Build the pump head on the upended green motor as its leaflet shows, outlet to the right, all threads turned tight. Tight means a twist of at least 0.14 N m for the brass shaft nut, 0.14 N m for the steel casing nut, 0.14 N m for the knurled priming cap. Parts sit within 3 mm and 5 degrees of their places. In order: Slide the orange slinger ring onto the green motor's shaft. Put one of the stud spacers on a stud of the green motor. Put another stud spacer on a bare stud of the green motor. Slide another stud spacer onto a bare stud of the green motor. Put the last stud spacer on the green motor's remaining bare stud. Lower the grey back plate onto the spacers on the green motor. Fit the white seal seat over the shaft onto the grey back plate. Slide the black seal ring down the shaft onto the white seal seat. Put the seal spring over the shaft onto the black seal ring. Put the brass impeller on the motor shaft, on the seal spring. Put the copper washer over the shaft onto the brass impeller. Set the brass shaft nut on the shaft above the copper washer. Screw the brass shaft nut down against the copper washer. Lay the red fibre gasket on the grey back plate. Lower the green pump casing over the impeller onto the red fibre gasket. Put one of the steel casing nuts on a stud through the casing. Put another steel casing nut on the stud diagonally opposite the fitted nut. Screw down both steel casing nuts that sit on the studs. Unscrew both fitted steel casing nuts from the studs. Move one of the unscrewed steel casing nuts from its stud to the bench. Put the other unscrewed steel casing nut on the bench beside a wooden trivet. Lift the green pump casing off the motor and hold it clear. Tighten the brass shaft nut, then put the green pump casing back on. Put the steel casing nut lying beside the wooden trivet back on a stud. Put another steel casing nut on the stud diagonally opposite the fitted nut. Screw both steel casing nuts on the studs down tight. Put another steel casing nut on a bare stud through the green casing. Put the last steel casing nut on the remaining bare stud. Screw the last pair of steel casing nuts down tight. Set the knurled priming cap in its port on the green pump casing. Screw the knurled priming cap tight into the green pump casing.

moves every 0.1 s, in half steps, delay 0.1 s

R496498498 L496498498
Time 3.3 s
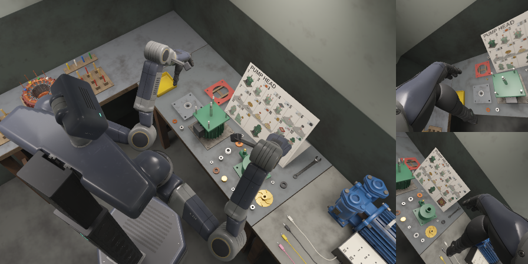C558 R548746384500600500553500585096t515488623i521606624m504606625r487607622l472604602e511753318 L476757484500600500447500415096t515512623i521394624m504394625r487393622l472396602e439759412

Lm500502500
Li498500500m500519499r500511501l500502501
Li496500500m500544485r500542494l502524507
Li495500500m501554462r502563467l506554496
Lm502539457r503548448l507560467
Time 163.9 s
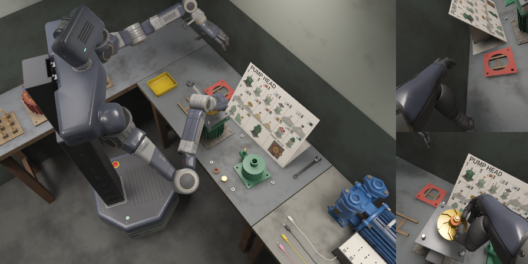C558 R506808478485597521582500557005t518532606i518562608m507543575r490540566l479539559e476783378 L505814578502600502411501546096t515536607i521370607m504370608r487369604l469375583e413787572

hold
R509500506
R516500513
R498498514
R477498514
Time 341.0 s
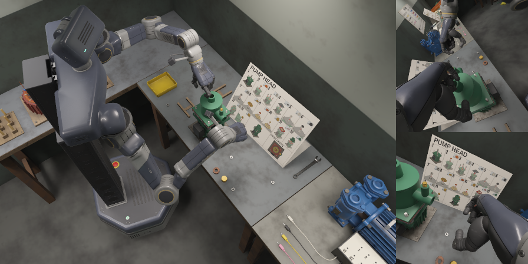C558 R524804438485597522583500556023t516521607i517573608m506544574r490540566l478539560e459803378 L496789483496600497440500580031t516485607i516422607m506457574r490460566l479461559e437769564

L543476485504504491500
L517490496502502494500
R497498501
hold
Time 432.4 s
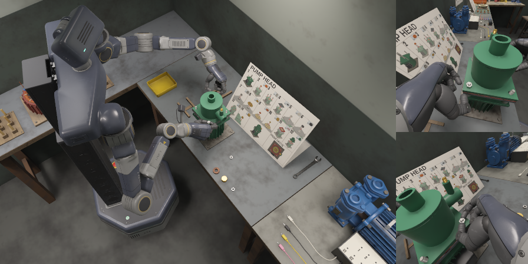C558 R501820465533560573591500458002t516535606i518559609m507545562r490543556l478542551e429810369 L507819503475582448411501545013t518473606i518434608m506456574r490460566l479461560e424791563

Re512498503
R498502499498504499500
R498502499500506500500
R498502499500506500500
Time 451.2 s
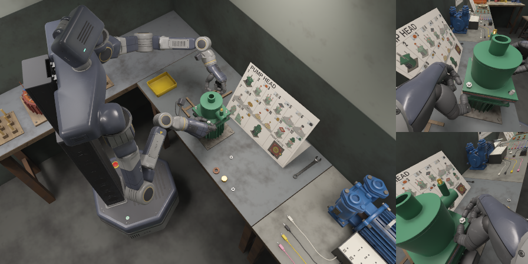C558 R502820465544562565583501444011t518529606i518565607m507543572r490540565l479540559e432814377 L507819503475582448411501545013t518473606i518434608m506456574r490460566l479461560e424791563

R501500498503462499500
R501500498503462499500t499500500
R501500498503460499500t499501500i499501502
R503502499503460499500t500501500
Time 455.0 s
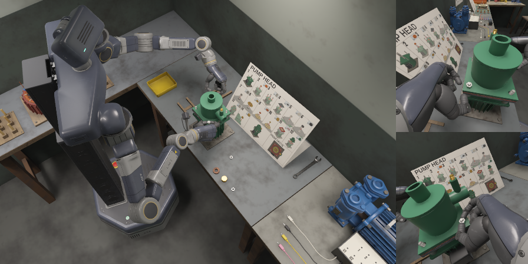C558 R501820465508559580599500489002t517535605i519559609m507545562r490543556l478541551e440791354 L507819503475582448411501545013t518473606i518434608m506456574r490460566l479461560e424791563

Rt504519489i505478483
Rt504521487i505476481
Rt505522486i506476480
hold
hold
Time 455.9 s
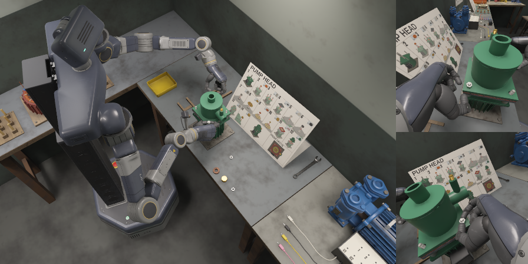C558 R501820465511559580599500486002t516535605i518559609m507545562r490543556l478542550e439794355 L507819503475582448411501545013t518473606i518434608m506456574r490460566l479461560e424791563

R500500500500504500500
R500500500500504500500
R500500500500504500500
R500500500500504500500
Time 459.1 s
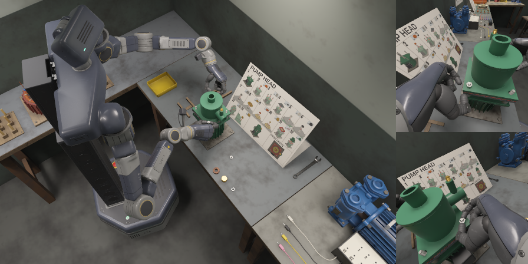C558 R501820465523559577596500471002t516535605i518559609m507545562r490543556l478542550e434802362 L507819503475582448411501545013t518473606i518434608m506456574r490460566l479461560e424791563

hold
R498500499500504500500
R498500499500504500500
R498500499500504500500
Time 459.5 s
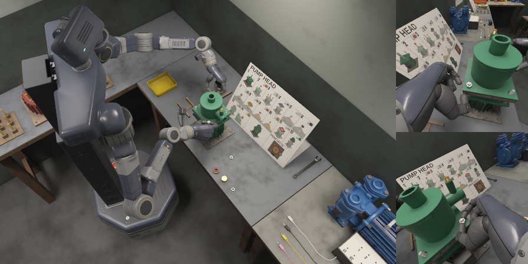C558 R501820465525559577595500469003t516534605i518559609m507545562r490543556l478542550e433804363 L507819503475582448411501545013t518473606i518434608m506456574r490460566l479461560e424791563

R498500499500506500500
hold
R498500499501504498500
R498500499501504498500
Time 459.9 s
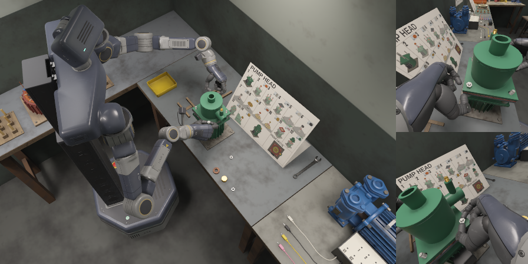C558 R501820465527559576594500467003t516534605i518559609m507545562r490543556l478542550e432805364 L507819503475582448411501545013t518473606i518434608m506456574r490460566l479461560e424791563

R498500499500504500500
R498500499500506500500t508522489i507475477
hold
R498500499500504500500
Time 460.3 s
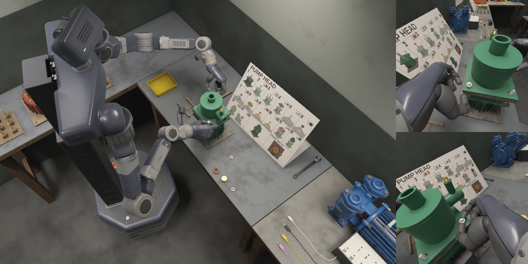C558 R501820465529559575593500464003t516534605i518559609m507545562r490543556l478542550e431806365 L507819503475582448411501545013t518473606i518434608m506456574r490460566l479461560e424791563

R498500499500504500500
R498500499501506498500
hold
R498500499500504500500
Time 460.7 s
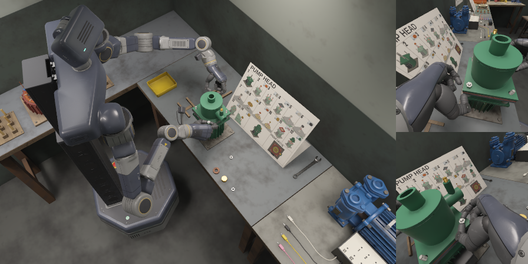C558 R501820465531559575592500462003t516534605i518559609m507545562r490543556l478542550e431807366 L507819503475582448411501545013t518473606i518434608m506456574r490460566l479461560e424791563

R498500499500504500500
R498500499500506500500
hold
R498500499500504500500
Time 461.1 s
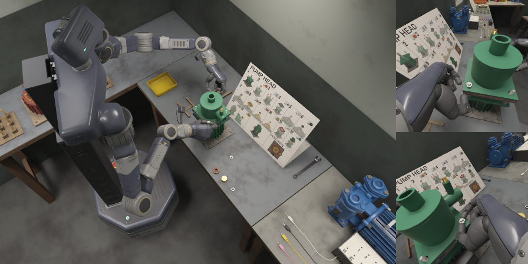C558 R502820465532559574592500460002t518535606i518558609m507545562r490543556l478542550e430808367 L507819503475582448411501545013t518473606i518434608m506456574r490460566l479461560e424791563

R496500498501504498500
R496500498500504500500
R496500498500504500500
R496500498500504500500
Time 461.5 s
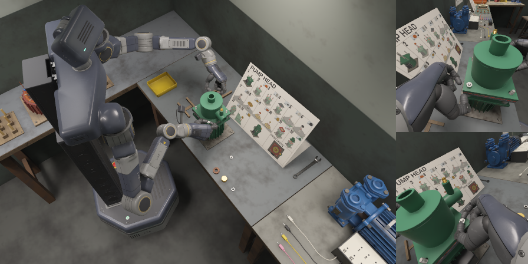C558 R502820465535559573591499458002t519535606i518558608m507545562r490543556l478542550e429809369 L507819503475582448411501545013t518473606i518434608m506456574r490460566l479461560e424791563

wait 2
Rt504516492i505481484
Rt501506498i501492496
Rt500499500i500501500
Rt500498500i500502500
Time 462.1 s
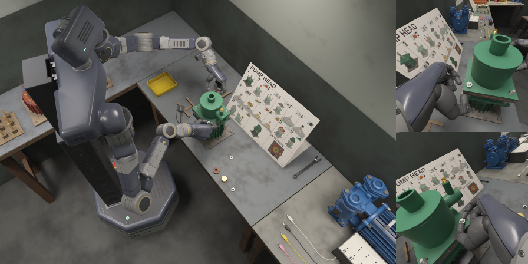C558 R502820465536559573590499457003t518534606i518558608m507545562r490543556l478542550e429810369 L507819503475582448411501545013t518473606i518434608m506456574r490460566l479461560e424791563

R497500501t501497500i500503500
Rt500496502i499504500
Rt499495501i499506500m500499505r500498504l501498503
Rt499498500i499506500m500499506l501497505
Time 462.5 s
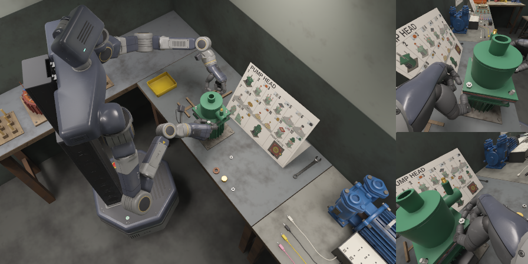C558 R502820465536559573590499457009t519530607i518562608m507545562r490543556l478542551e429810369 L507819503475582448411501545013t518473606i518434608m506456574r490460566l479461560e424791563

Rt499500499i499505500m500500506r500498507l501497505
Rm500500506r500500504l500499504
Rm500500506r500500504l500500504
hold
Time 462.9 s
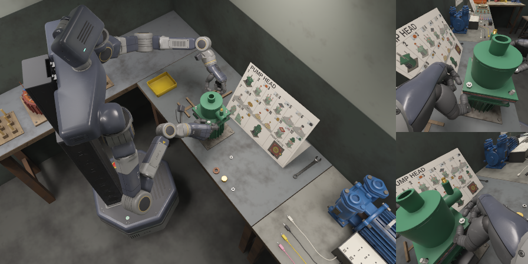C558 R502820465535559573590499457012t518529606i517567607m507544571r490541563l478539557e429810370 L507819503475582448411501545013t518473606i518434608m506456574r490460566l479461560e424791563

R498500499500498500500t500502500i500499500r500499503
R498500499500488500500t500504499i501496499m500500498r500500499l501500499
R500500500499476502500m500500497r500500497l501500497
R501500498499470502500m500500497
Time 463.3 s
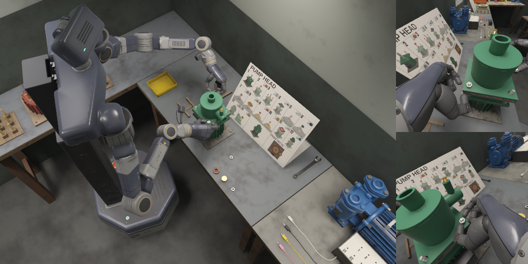C558 R501820465531559575593500462008t518531606i518564607m507544572r490541564l479539558e430808368 L507819503475582448411501545013t518473606i518434608m506456574r490460566l479461560e424791563

R501500498498470499500m500500497r500500497l500500498
R498500499498470499500t500499500m500500497l500501498
R498500499500470500500t499500500r499501498
R500500500500470500500t500499501
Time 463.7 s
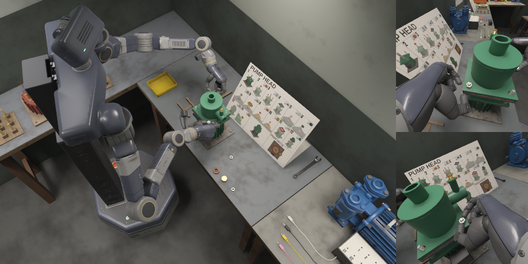C558 R501820465513560579599500484006t518532605i518563606m507544569r490541561l479540555e437797358 L507819503475582448411501545013t518473606i518434608m506456574r490460566l479461560e424791563

R500498500500472500500
R500498500500484500500t499498501i499501501r500500501l500500501
R498498499500494500500m500500501
Rm500500502r500500502
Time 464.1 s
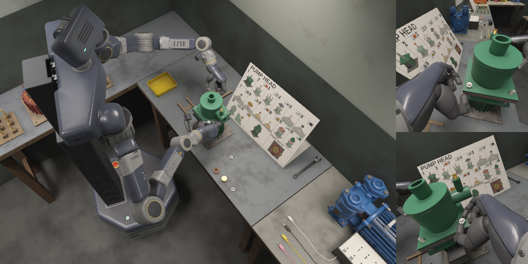C558 R501820465500560580600500500007t518531606i518563607m507544568r490541561l478540555e445784351 L507819503475582448411501545013t518473606i518434608m506456574r490460566l479461560e424791563

Rt500502499i500499500l501499502
Rt501506498i501495499l501499501
Rt501511496i502491496m500500498r500500499l500500499
Rt501514494i502488494m500500497r500500497l500500498
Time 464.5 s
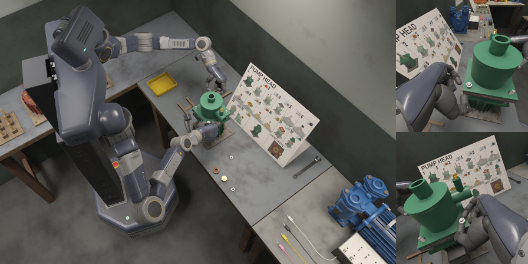C558 R501820465500560580600500500003t518534605i518560606m507544570r490541562l479539557e445783351 L507819503475582448411501545013t518473606i518434608m506456574r490460566l479461560e424791563

Rt501512494i502491495m500500497l501501498
Rt501510495i502492496m500500497r500501497l501501498
Rt501512493i502489494m500500497r500501497l500501498
R499500502500506500500t502514492i502487492l500500498
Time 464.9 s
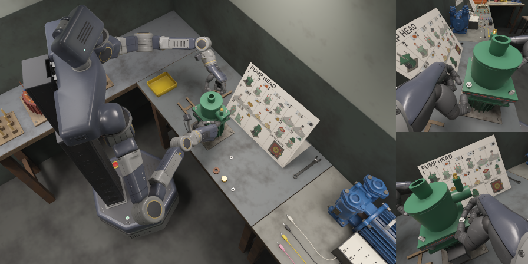C558 R501820465500560580600500500001t518536605i519560607m507544566r490542559l479541554e445783351 L507819503475582448411501545013t518473606i518434608m506456574r490460566l479461560e424791563

R499500502500512500500t502517490i503484490m500501498r500501498l500501498
R499500502498514499500t502519488i502483489
R499500502498514499500t502521486i502481486e485534516
R500502500500514500500t504523485i504479485
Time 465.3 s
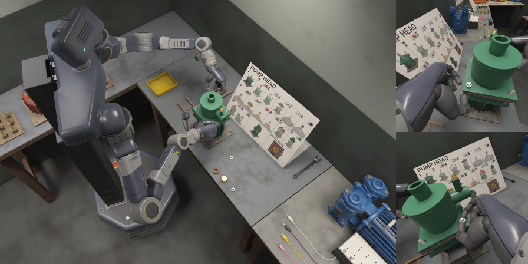C558 R501820465506561579600500493002t517536605i519560607m507545563r490542556l478542551e442789353 L507819503475582448411501545013t518473606i518434608m506456574r490460566l479461560e424791563

R500502500500514500500t504522485
R502500501500512500500i504479484
R502502501
R503502499500504500500
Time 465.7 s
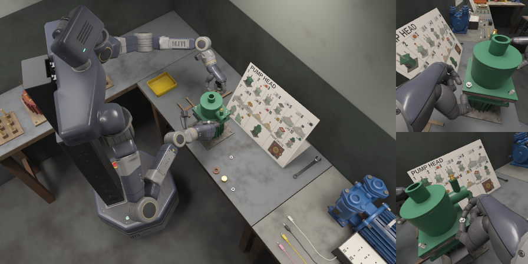C558 R501820465512560579599500484002t516536605i519560608m507545563r490543556l478542551e438795356 L507819503475582448411501545013t518473606i518434608m506456574r490460566l479461560e424791563

R503502499500504500500
R503502499498506499500
hold
R503502499500504500500
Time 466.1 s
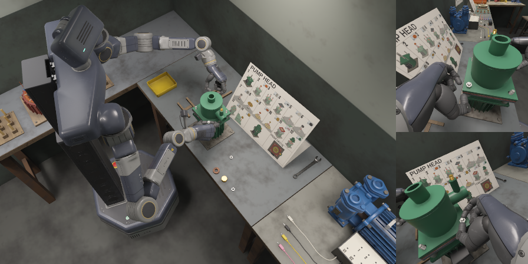C558 R501820465514560578598500482002t516536604i519560608m507545563r490543556l478542551e437797357 L507819503475582448411501545013t518473606i518434608m506456574r490460566l479461560e424791563

R503502499500506500500
hold
R503502499500504500500
R503502499500506500500t506522486
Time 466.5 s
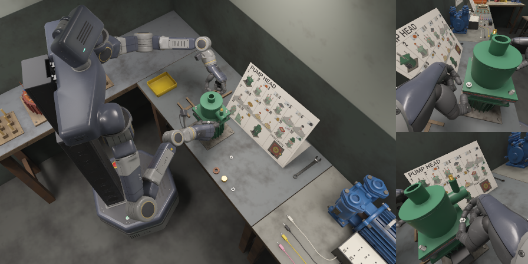C558 R501820465516560578598500480002t516536604i519560608m507545563r490543556l478542551e436798358 L507819503475582448411501545013t518473606i518434608m506456574r490460566l479461560e424791563

hold
R503502499498504499500
R503502499498506499500
R503502499500506500500
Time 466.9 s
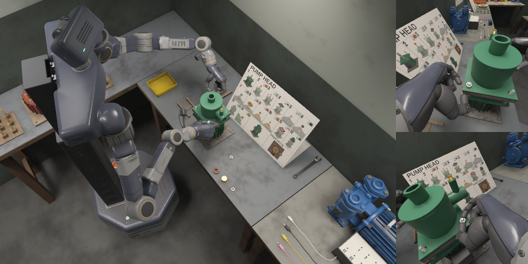C558 R501820465518560578597499478002t516536604i519561608m507545563r490543556l478542551e436800359 L507819503475582448411501545013t518473606i518434608m506456574r490460566l479461560e424791563

hold
R503502499500504500500
R503502499500506500500t507522488i505479483
R503502499500506500500
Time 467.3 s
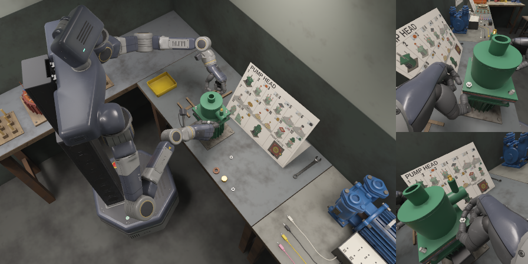C558 R501820465520560577597500475002t516536604i519561608m507545563r490543556l478542551e435801361 L507819503475582448411501545013t518473606i518434608m506456574r490460566l479461560e424791563

hold
hold
R502502496498504499500
hold
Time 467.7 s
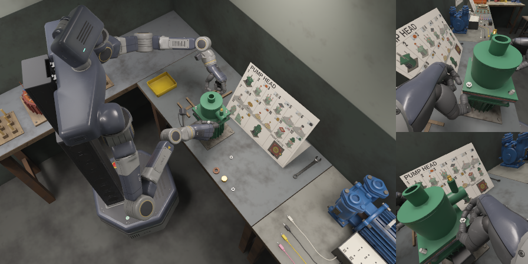C558 R501820465521560577597500474002t515536604i518560608m507545563r490543556l478542551e434802361 L507819503475582448411501545013t518473606i518434608m506456574r490460566l479461560e424791563

R501502498499504502500
hold
R501502498500504500500
hold
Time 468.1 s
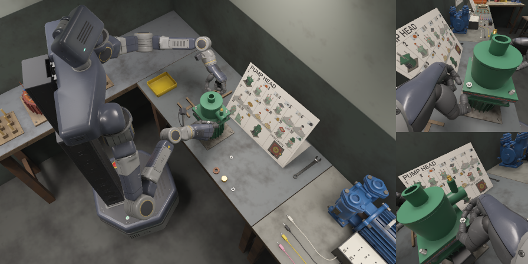C558 R501820465522560577596500473002t515536604i518560608m507545563r490543556l478542551e434803362 L507819503475582448411501545013t518473606i518434608m506456574r490460566l479461560e424791563

R502502496500504500500
hold
R502502496500504500500
hold
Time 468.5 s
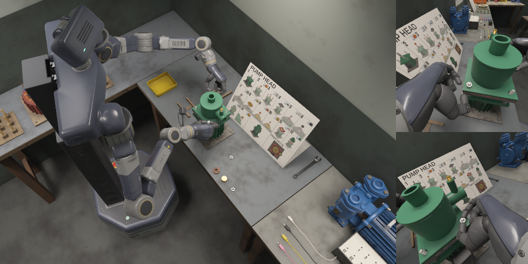C558 R501820465523560577596500472002t515536604i518560608m507545563r490543556l478542551e433803362 L507819503475582448411501545013t518473606i518434608m506456574r490460566l479461560e424791563

R503502497498506499500
hold
R502502496500504500500
hold
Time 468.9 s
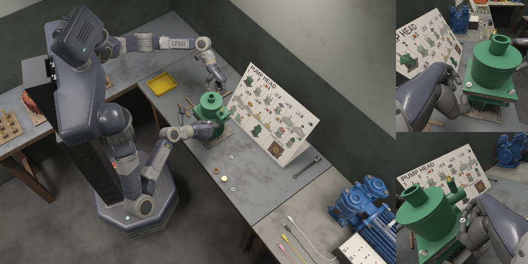C558 R501820465524560576595499470002t515536604i518561608m507545563r490543556l478542551e433804363 L507819503475582448411501545013t518473606i518434608m506456574r490460566l479461560e424791563

R503502497500504500500t508522489i505479482
hold
R503502497500504500500
hold
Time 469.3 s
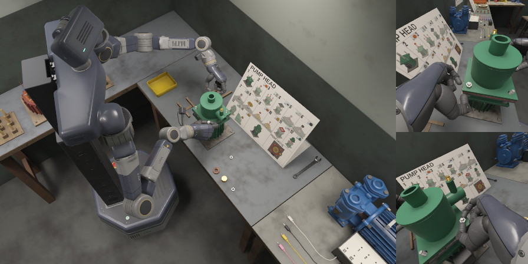C558 R501820465525560576595500469002t516536604i519560608m507545563r490543556l478542551e432805364 L507819503475582448411501545013t518473606i518434608m506456574r490460566l479461560e424791563

R503502499498504499500
hold
R503502499500504500500
hold
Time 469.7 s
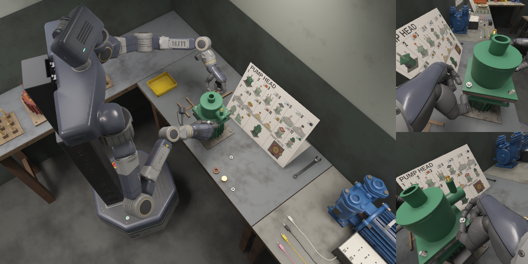C558 R501820465526560576595500468002t516536604i519560608m507545563r490543556l478542551e432805364 L507819503475582448411501545013t518473606i518434608m506456574r490460566l479461560e424791563

hold
Rt504511496i502487492
Rt501500500i500499500
Rt500498500i500501500
Rt500497500i500503500
Rt500497502i500504500
Rt500498501
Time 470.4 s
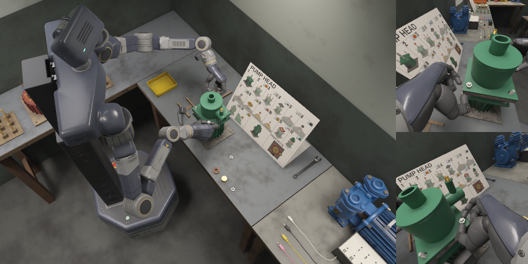C558 R501820465526560575594500467005t516533604i519562608m507545563r490543556l478542551e432806365 L507819503475582448411501545013t518473606i518434608m506456574r490460566l479461560e424791563

R498500499t499498500
hold
hold
Rt498499500
R498500499497492501500
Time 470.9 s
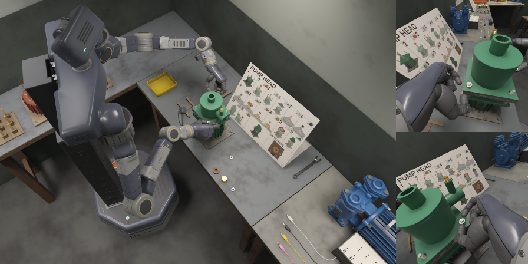C558 R502820465527560575594500467009t517531604i519565608m507545563r490543556l478542551e432806365 L507819503475582448411501545013t518473606i518434608m506456574r490460566l479461560e424791563

R498500499496478500500e535460467
R501500498493470501500
R501500498493468501500
R501500498496474500500
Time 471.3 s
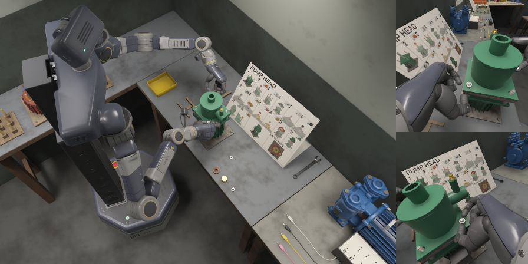C558 R501820465513564576599500483009t516531604i519565608m507545563r490543556l478542551e438798359 L507819503475582448411501545013t518473606i518434608m506456574r490460566l479461560e424791563

Rt498500501
R498500499
hold
Rt501503502i499495500m499499511r500498510l501497508
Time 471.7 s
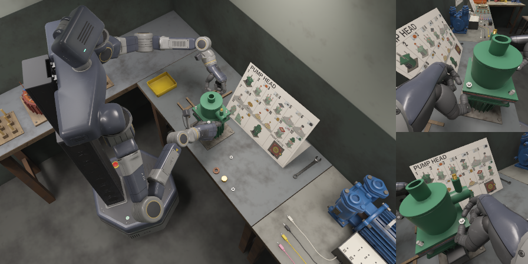C558 R501820465507564576600500491009t516531604i519565608m507545563r490543556l478542551e443791355 L507819503475582448411501545013t518473606i518434608m506456574r490460566l479461560e424791563

hold
Ri500495500
Ri501495500
Rt501497501i501495500
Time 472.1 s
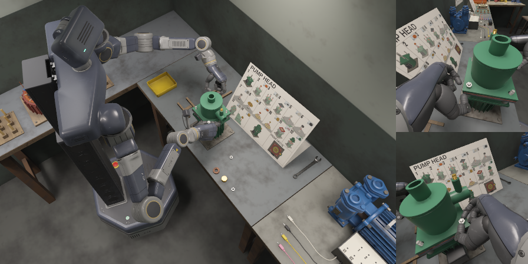C558 R501820465507564576600500491004t517533606i518560608m506544574r490540566l479539559e443790355 L507819503475582448411501545013t518473606i518434608m506456574r490460566l479461560e424791563

Rt501502499i501496498
Rt501513493i502488492m500500498r500500497l500501498
Rt502523486i504481485m500500497l500500497
Rt503525484i505478483m500500497r500500497l501500497
Rt504526483i506476482m500500497r500500497l501501498
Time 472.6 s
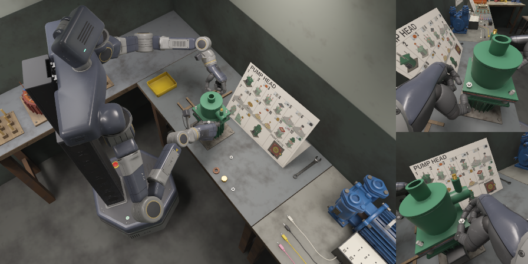C558 R501820465507565576600500491002t518534606i518558608m506544572r490541563l479539557e443791355 L507819503475582448411501545013t518473606i518434608m506456574r490460566l479461560e424791563

R497500501500502500500m500500497r500500497l501501498
R497500501500506500500m500500497r500500497l500500498
R497500501500508500500t504526482i506476481m500500497r500500497l500500498
R497500501500510500500
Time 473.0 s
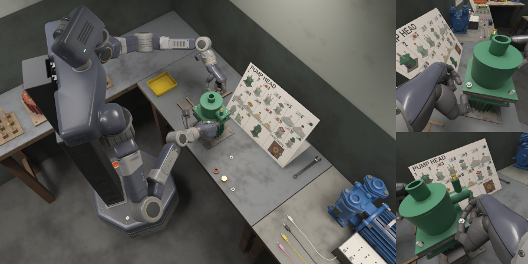C558 R501820465509565576599500489002t517534606i518558609m506544568r490540560l479540554e443792355 L507819503475582448411501545013t518473606i518434608m506456574r490460566l479461560e424791563

R497500501500510500500m500500497r500501497l500501498
R499500502500510500500
R499502502500510500500i506475480m500500497
Rm500501498r499501499l500501499
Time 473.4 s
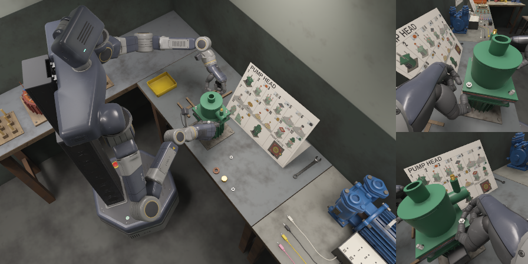C558 R501820465514565575598499482002t517535606i518558609m506544564r490541557l479541552e440797358 L507819503475582448411501545013t518473606i518434608m506456574r490460566l479461560e424791563

R499502502500504500500
R499502502500504500500
hold
R499502502500504500500
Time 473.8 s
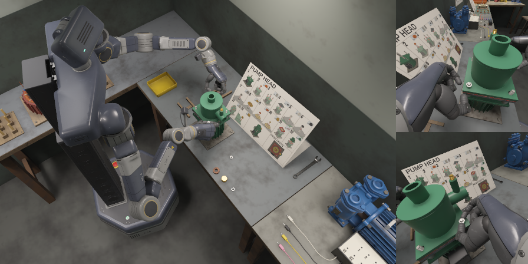C558 R501820465515565575598500480002t517535606i518558609m506545563r490542556l478542551e439798359 L507819503475582448411501545013t518473606i518434608m506456574r490460566l479461560e424791563

hold
R499502502500504500500
hold
R500502500500504500500
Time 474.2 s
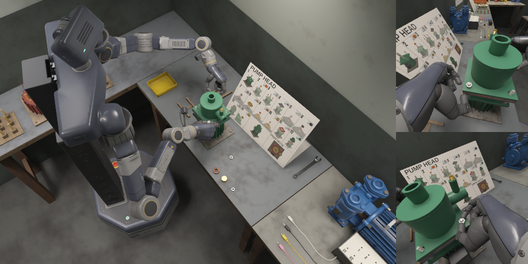C558 R501820465517565574598500478002t517535606i518559609m506545563r490542556l478542551e439799360 L507819503475582448411501545013t518473606i518434608m506456574r490460566l479461560e424791563

Re502502505
R499502502500504500500
R499502502500504500500
R500502500500504500500
